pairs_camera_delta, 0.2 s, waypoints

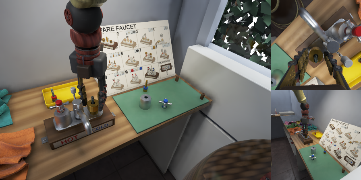R -145 39 552, -9 77 63, -99 -15 5, 46. Camera 1350, 9 -78 -62

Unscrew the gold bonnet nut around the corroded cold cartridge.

position x=+0 y=+0 z=+1 rotation rx=-2.4 ry=+21.5 rz=+17.0
